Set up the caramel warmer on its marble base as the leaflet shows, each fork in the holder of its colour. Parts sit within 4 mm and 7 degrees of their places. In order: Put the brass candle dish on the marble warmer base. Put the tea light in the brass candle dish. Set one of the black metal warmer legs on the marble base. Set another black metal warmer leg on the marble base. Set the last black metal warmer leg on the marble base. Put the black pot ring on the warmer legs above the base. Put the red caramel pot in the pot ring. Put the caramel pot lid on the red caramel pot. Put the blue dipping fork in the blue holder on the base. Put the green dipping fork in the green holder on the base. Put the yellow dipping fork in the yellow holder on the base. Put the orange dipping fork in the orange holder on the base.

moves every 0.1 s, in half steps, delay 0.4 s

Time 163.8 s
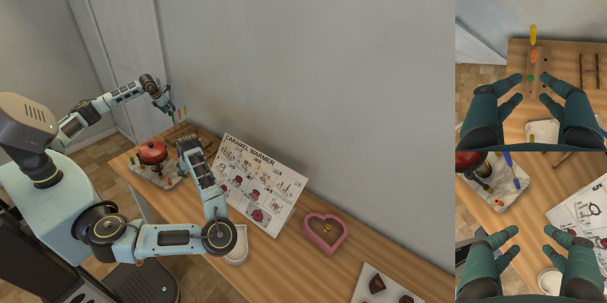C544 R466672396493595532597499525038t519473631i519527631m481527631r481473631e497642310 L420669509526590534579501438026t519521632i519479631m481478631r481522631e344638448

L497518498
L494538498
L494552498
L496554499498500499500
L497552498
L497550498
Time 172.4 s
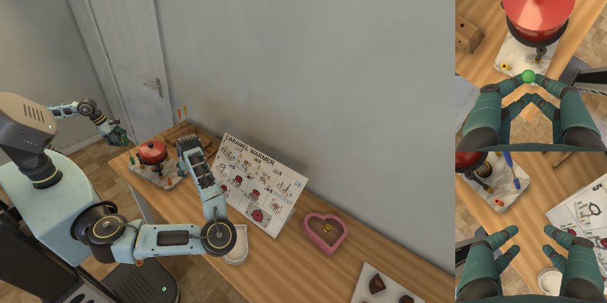C544 R466672396493595532597499525038t519473631i519527631m481527631r481473631e497642311 L372681449544590495486502401007t518511631i519487631m481495630r481506630e278633419

hold
hold
Lt500494498i500509497m500508496r500492497
Lt500499500i500501500m500501500r500499500
Lt500502500i500498500m500498500r500502500
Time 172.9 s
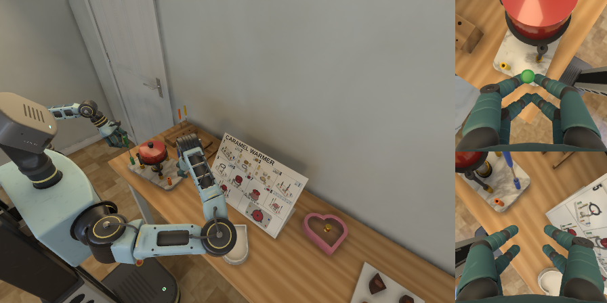C544 R466672396493595532597499525038t519473631i519527631m481527631r481473631e497642311 L372683449544590495486502401007t518511631i519487631m481495630r481506630e278634419

Lt500504500i500496500m500496500r500504500
Lt500510500i500491500m500487500r500511500
Lt500511500i500490499m500487500r500512500
Lt500506500i500496500m500489500
Lm500494500
Li500502500m500497500
hold
Lr500501500
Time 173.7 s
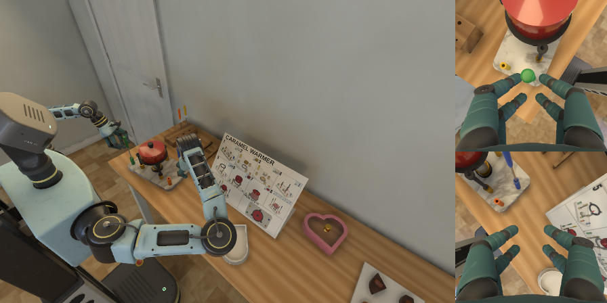C544 R466672396493595532597499525038t519473631i519527631m481527631r481473631e497642311 L372683449544590495486502401029t518522631i519477631m481482631r481518631e278634419

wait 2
L498472499
L498444499
L498416499
L500400497
L491394495
L482392494
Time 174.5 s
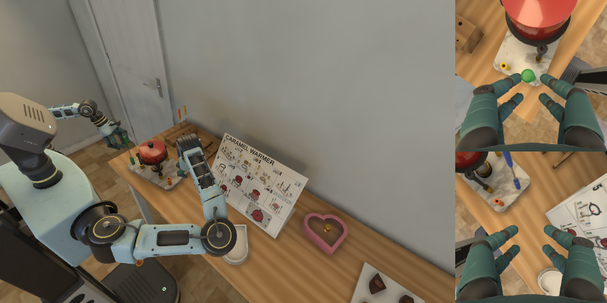C544 R466672396493595532597499525038t519473631i519527631m481527631r481473631e497642311 L372680449544590496486502401026t518521631i519478631m481479631r481521631e278633419

L472406491
L469422488
L476450492e497506500
hold
L495490496
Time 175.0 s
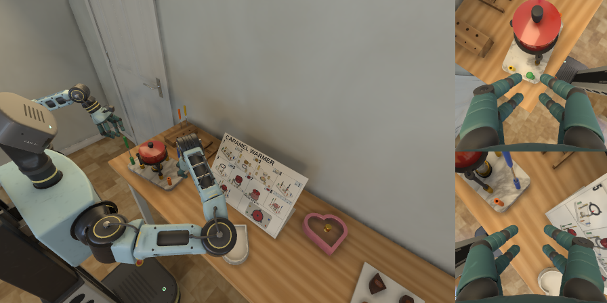C544 R466672396493595532597499525038t519473631i519527631m481527631r481473631e497642311 L370662449544590496486502401026t518521631i519478631m481479631r481521631e279633420

hold
hold
hold
B501500500
B508504500
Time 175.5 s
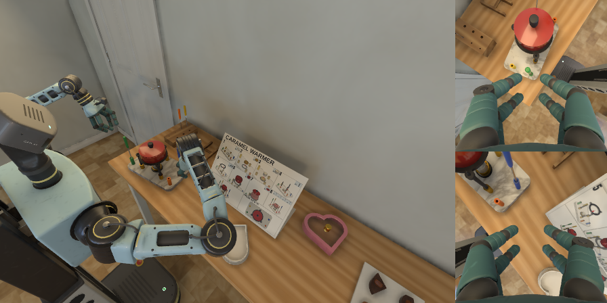C544 R466672396493595532597499525038t519473631i519527631m481527631r481473631e497642311 L367654448544590496486502401026t518521631i519478631m481479631r481521631e279634420

B521511500
B534518500
B540521500
B538520501
B529515501
L495494486 B514508500
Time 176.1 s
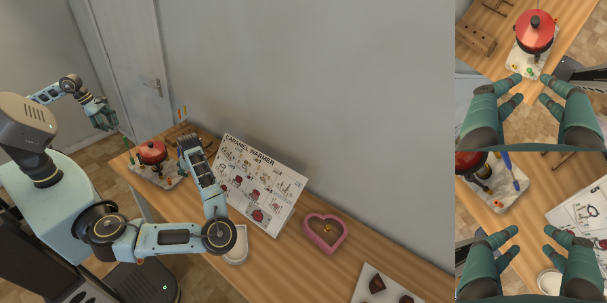C544 R467671400493594533597499525038t519473631i519527631m481527631r481473631e498642319 L368653452544590496486503401026t518521631i519478631m481479631r481521631e281634429

hold
hold
hold
hold
hold
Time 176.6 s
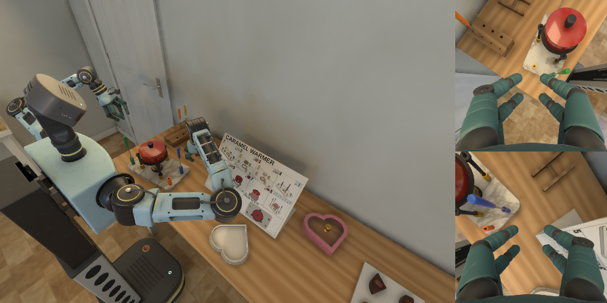C544 R470672421493595531597499525038t519473631i519527631m481527631r481473631e501642333 L371655472544590495486501401026t518521631i519478631m481479631r481521631e282634442

hold
hold
hold
hold
hold
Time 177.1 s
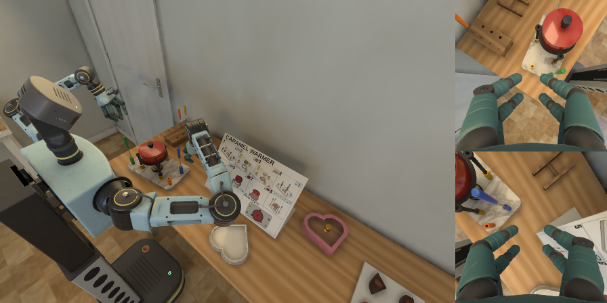C544 R470672419493595532597499525038t519473631i519527631m481527631r481473631e500642333 L370654470544590495486502401026t518521631i519478631m481479631r481521631e283634442

hold
hold
hold
L524498518501488498500m500499500
L553498543502476497500
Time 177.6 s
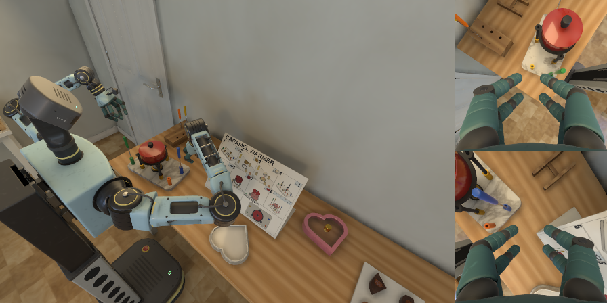C544 R470672418493595532597499525038t519473631i519527631m481527631r481473631e500642333 L370654470544590495486502401026t518521631i519478631m481479631r481521631e283634442

L581500568501462496500
L599500582502456494500
L607498588502450494500
L610498590503448492500
L610498590503448492500
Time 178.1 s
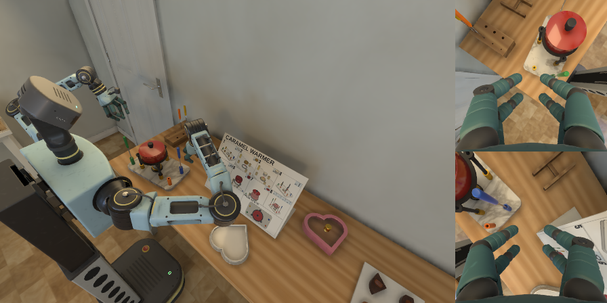C544 R469671418493594532597499525038t519473631i519527631m481527631r481473631e500642333 L373654472544590498491502400026t518521631i519478631m481479631r481521631e285634445

L611498591503448492500e611508563
L611498591503448492500
L611498591506448492500
L613498590506448492500
L613498590506446492500
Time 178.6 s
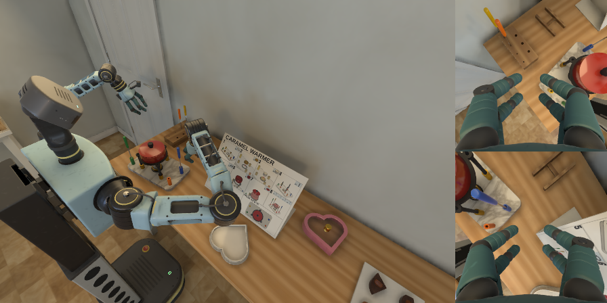C544 R470672418493595532597499525038t519473631i519527631m481527631r481473631e500642333 L393654490545588512522502403026t518521631i519478631m481478631r481521631e303639461

L611500591505446494500
L610508590505448494500
L600534583505452494500
L585560570506460495500
L558582550505470496500
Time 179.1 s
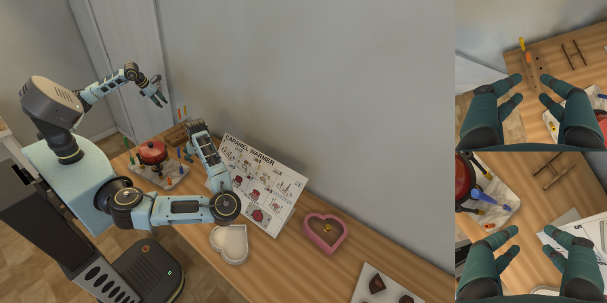C544 R470672418493595532597499525038t519473631i519527631m481527631r481473631e500642333 L415654509542586528554501416026t518521631i519478631m481478631r481521631e326638470

L532586527
L513564513
hold
hold
hold
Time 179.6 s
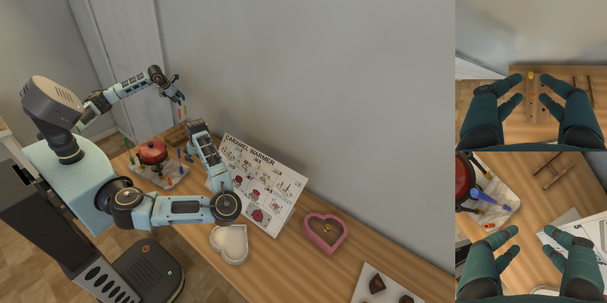C544 R470672418493595532597499525038t519473631i519527631m481527631r481473631e500642333 L434662525534585541577500436026t518521631i519478631m481478631r481521631e349638470

hold
hold
hold
hold
L496498499
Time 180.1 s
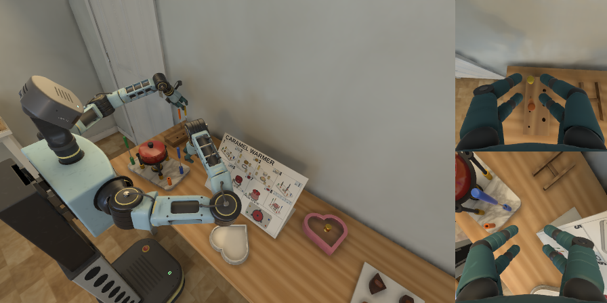C544 R470672418493594532597499525038t519473631i519527631m481527631r481473631e500642333 L436670527533584543579500439026t518521631i519478631m481478631r481521631e351641470

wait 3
L498520499
L500538497501498498500
L500552497
L498554499
L498552499
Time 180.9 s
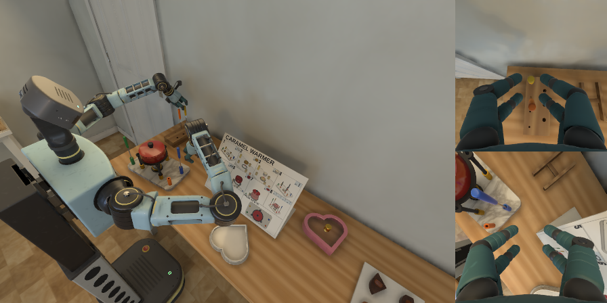C544 R470672418493594532597499525038t519473631i519527631m481527631r481473631e500642333 L435670527533584543579500439026t518521631i519478631m481478631r481521631e350641470

L498550499
L500548497
L500542497
L498530499
L497516498
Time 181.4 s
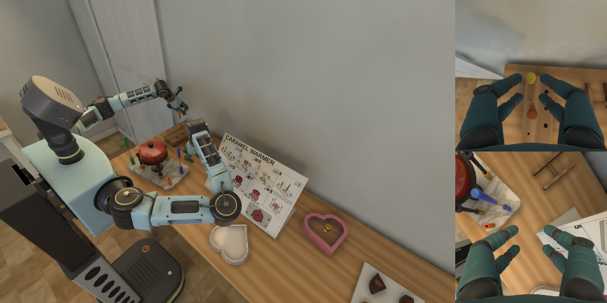C544 R470672418493594532597499525038t519473631i519527631m481527631r481473631e500642333 L436680528533584544579500439026t518521631i519478631m481478631r481521631e349645470

hold
hold
hold
Lt500495500i500505500m500505500r500496500
L500496497498502499500
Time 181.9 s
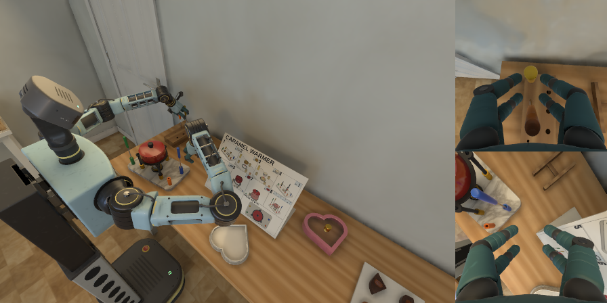C544 R470672418493594532597499525038t519473631i519527631m481527631r481473631e500642333 L436687528533584544579500439026t518521631i519478631m481478631r481521631e349648469

Li500505500m500505500r500496500
Lt500495500i500505500m500505500r500496500
Lt500495500i500505500m500505500r500496500
Li500505500m500505500r500496500
Lt500495500i500505500m500505500r500496500
Lt501500500i500500499m500505500r500496500
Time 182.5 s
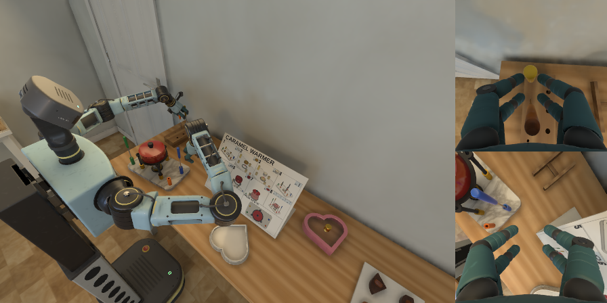C544 R470672418493594532597499525038t519473631i519527631m481527631r481473631e500642333 L436687527534584543579499439017t518516631i519483631m481483631r481517631e349648469

Lt500501500i500500499m500505500r500496500
Lm500505500r500496500
Lm500505500r500496500
Lr500496500
Lt500498500m500501500r500499500
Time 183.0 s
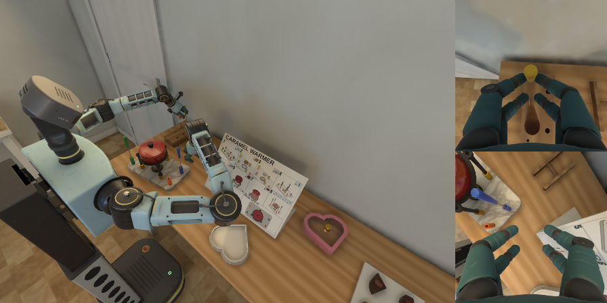C544 R470672418493594532597499525038t519473631i519527631m481527631r481473631e500642333 L436687527534584543579499439010t518512632i519486632m481489631r481512631e349648469

Lt500494498i500507498m500506497r500494497
Lt500490496i500513495m500513493r500488494
Lt500490496i500515494m500514493r500487494
L498494499
L498472499i500515494r500487494
L498446499m500513493
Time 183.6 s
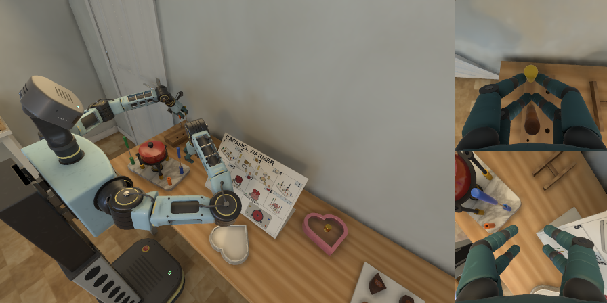C544 R470672418493594532597499525038t519473631i519527631m481527631r481473631e500642333 L436687527534584543579499439010t518513631i519486631m481494631r481508631e349648469

L497422498
L498412496t500491496i500515493m500514493r500486493
L497406498i500516493
L491408495500504500500t500490496m500514492
L461420488500514500500
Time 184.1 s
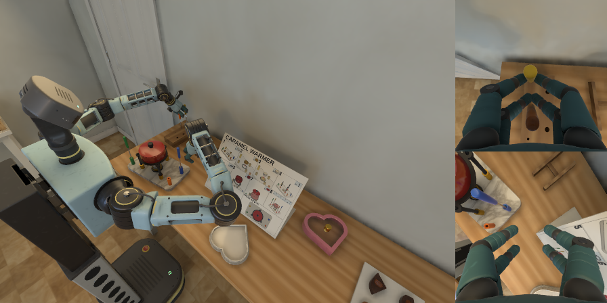C544 R470672418493595532597499525038t519473631i519527631m481527631r481473631e500642333 L436683528534584543579499439008t518511631i519487631m481496630r481507630e349647470

L429438478502526501500
L397460466500538503500
L379478457499546502500
L378492446499550502500
L385498436499552502500
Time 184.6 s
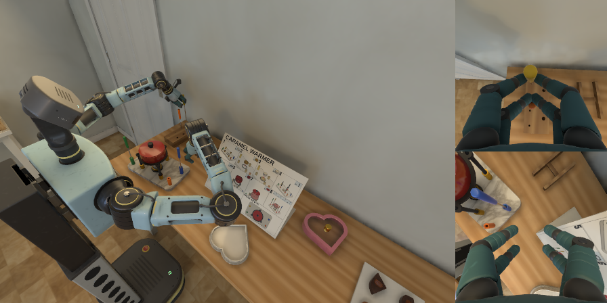C544 R470672418493594532597499525038t519473631i519527631m481527631r481473631e500642333 L433665527536584541576499436007t518511631i519487631m481496630r481507630e345640471

L398500426499552502500
L407500418499552502500
L413500413499554502500
L416500410499554502500
L418500406499554502500
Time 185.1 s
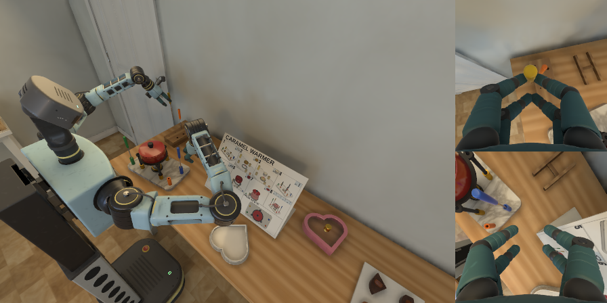C544 R470672418493594532597499525038t519473631i519527631m481527631r481473631e500642333 L412661517546584529553500415007t518511631i519487631m481496630r481507630e319642468

L423502403498552503500
L432506395498552503500
L443510388498554503500
L454514376497554500500
L464520373497552500500
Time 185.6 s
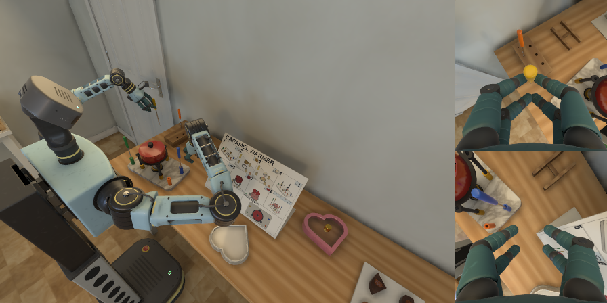C544 R470672418493594532597499525038t519473631i519527631m481527631r481473631e500642333 L397661502553584514524501403007t518511631i519487631m481496630r481507630e303641461

L474532386497544500500
L481542410497534500500
L490534441497522500500
hold
L498508486
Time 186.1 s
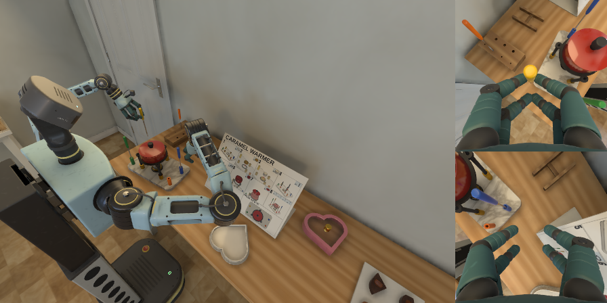C544 R470672418493595532597499525038t519473631i519527631m481527631r481473631e500642333 L385664477553584494486501401007t518511631i519487631m481496630r481507630e288636449

hold
hold
hold
hold
hold
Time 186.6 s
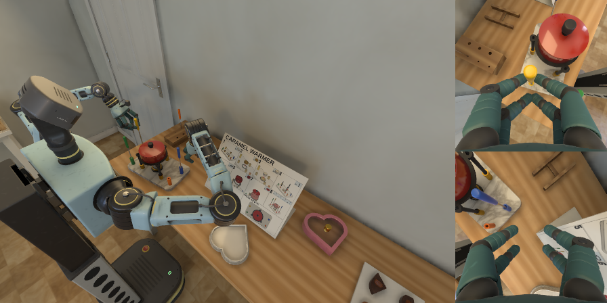C544 R470672418493595532597499525038t519473631i519527631m481527631r481473631e500642333 L384669468552584486474500403007t518511631i519487631m481496630r481507630e286635446

hold
L501500498
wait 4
L500502497502500501500
L500504497503500500500
L500508497
L498512496
L498514496
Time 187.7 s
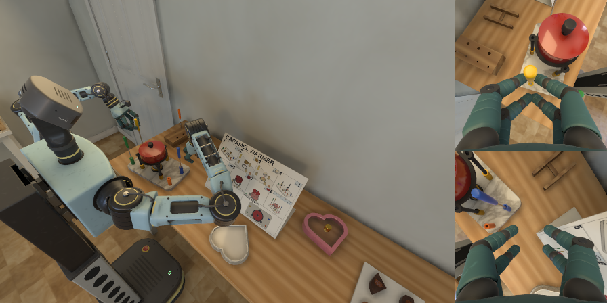C544 R470672418493595532597499525038t519473631i519527631m481527631r481473631e500642333 L384669468552584486474500404007t518511631i519487631m481496630r481507630e286635446

L497514498
L498514499t500491497i500517492
L498514499
L500514497
L500514497
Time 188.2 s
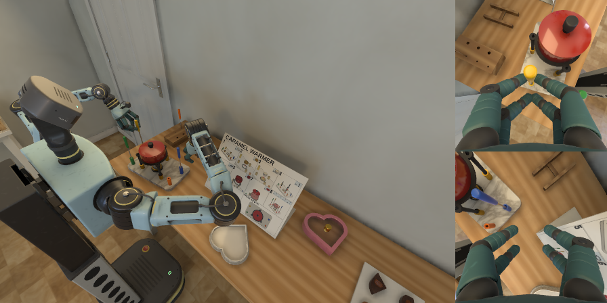C544 R470672418493595532597499525038t519473631i519527631m481527631r481473631e500642333 L384671468552585487474501404007t518511631i519487631m481496630r481507630e285635445

L500514497
L500514497
L498514499
L500514500
L500514500
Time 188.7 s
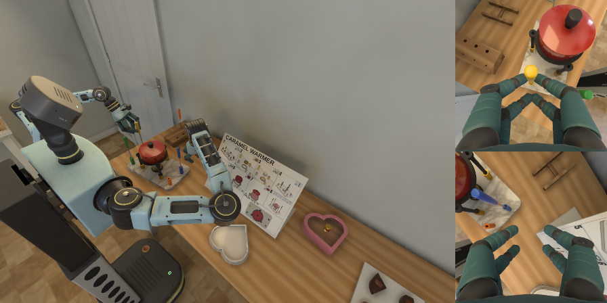C544 R470672418493595532597499525038t519473631i519527631m481527631r481473631e500642333 L384674468552585487474501404008t518511631i519488630m481496630r481507630e285635445

L500514500
L500514500
L500514500
L500514500
L500514500
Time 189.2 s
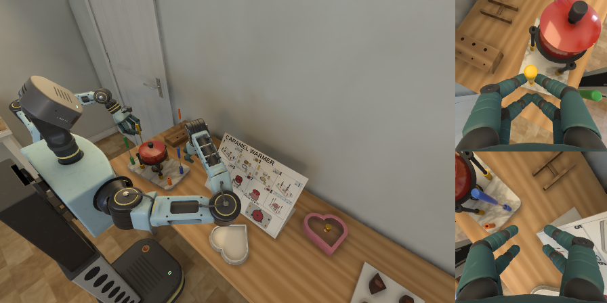C544 R470672418493595532597499525038t519473631i519527631m481527631r481473631e500642333 L384677468552585487474501404008t518511631i519488630m481496630r481507630e285635445

L500514503
L500514503
L500514500
L500514497
L500510497
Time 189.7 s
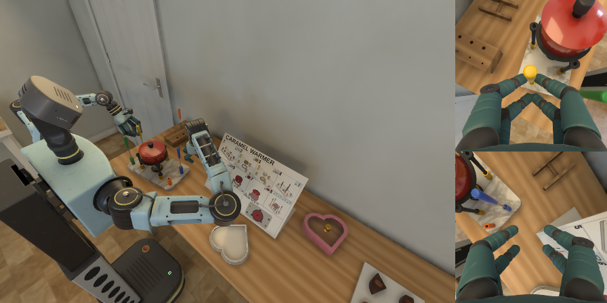C544 R470672418493595532597499525038t519473631i519527631m481527631r481473631e500642333 L384680469552585487474501404008t518511631i519488630m481496630r481507630e285635445

hold
hold
Lt500493497i500513494m500511494r500489494
Lt500497499i500505498m500504498r500496498
Lt500501500i500499500m500499500r500501500
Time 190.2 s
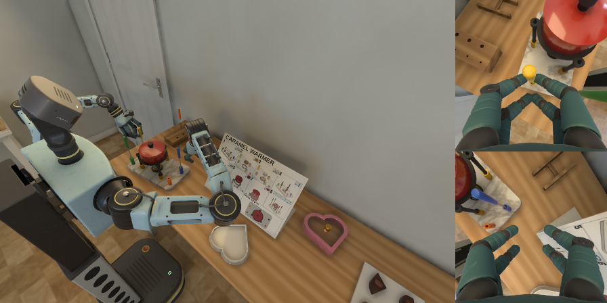C544 R470672418493595532597499525038t519473631i519527631m481527631r481473631e500642333 L384683469552585487474501404007t518511631i519488630m481496630r481507630e285635446

Lt500503500i500497500m500497500r500503500
Lt500505500i500495500m500495500r500505500
Lt500510500i500489500m500486500r500511500
Lt500508500i500492500
Lt500504500i500497500m500489500r500508500
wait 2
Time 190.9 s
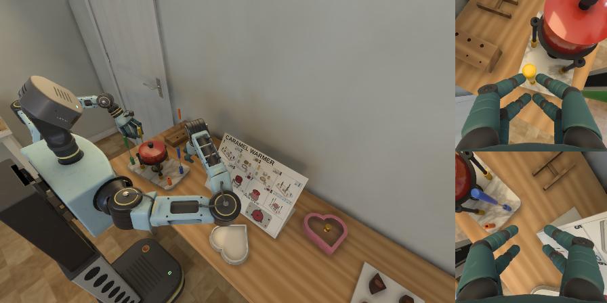C544 R470672418493595532597499525038t519473631i519527631m481527631r481473631e500642333 L384683469552585487474501404015t518515631i519484631m481492630r481511630e285635446

hold
hold
Lr500501500
Lr500501501
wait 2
L500468497
L500436497
L500404500
L504392505500498500500
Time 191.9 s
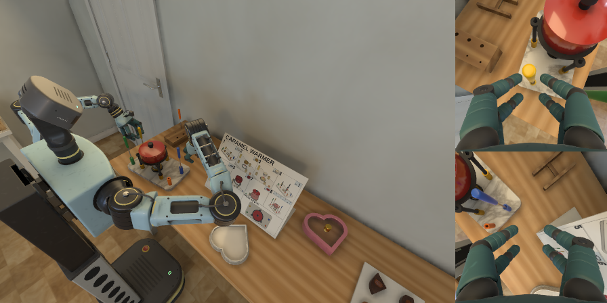C544 R470672418493595532597499525038t519473631i519527631m481527631r481473631e500642333 L384683469552585487474501404026t518521631i519479631m481479631r481521631e285635446

L512402530499488502500
L523420561499478504500
L535446593499468504500
L546466611499462504500e577524567
L553482617499456504500e584518565
